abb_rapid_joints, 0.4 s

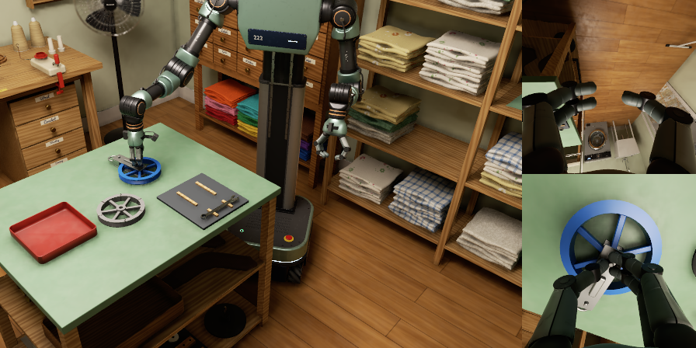R joints 23 25 68 23 -93 -18, 520 -437 52, 0 0 -100, 99 16 0, 0, tips 0 -9 145, 12 7 146, -12 7 147. L joints -8 12 125 11 -94 -110, 442 272 137, 38 0 -93, 42 89 17, 32, tips 0 25 129, 12 -24 131, -12 -24 130. Torso joints 787. Base. Camera 1990 300 1087, -82 -15 -56, -20 98 4
T_ROB_R: MoveAbsJ [22.6,25.4,68.1,23.3,-92.7,-18.5], vmax, fine, tool0;
T_ROB_R: g_MoveTo 0.0;
T_ROB_R: Set_thumb [0.0,-9.0,145.2];
T_ROB_R: Set_index [11.5,7.4,146.2];
T_ROB_R: Set_middle [-11.5,6.8,146.5];
T_ROB_L: MoveAbsJ [-7.8,12.2,124.8,10.7,-94.0,-110.0], vmax, fine, tool0;
T_ROB_L: g_MoveTo 31.9;
T_ROB_L: Set_thumb [0.0,25.3,129.4];
T_ROB_L: Set_index [11.5,-23.7,130.5];
T_ROB_L: Set_middle [-11.5,-23.7,130.4];
Set_torso [786.5];
Set_base [0.0,0.0,0.0];

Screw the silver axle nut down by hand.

T_ROB_R: MoveAbsJ [22.9,25.1,67.5,23.5,-92.7,35.3], vmax, fine, tool0;
T_ROB_R: Set_thumb [0.0,-3.0,143.2];
T_ROB_R: Set_index [11.5,3.8,145.2];
T_ROB_R: Set_middle [-11.5,2.9,144.6];
T_ROB_L: MoveAbsJ [-7.7,12.1,124.8,10.6,-94.1,-110.0], vmax, fine, tool0;
T_ROB_L: g_MoveTo 32.0;
T_ROB_L: Set_thumb [0.0,24.9,129.7];
T_ROB_L: Set_index [11.5,-24.3,130.5];
T_ROB_L: Set_middle [-11.5,-24.3,130.4];
Set_base [-0.1,0.1,0.0];
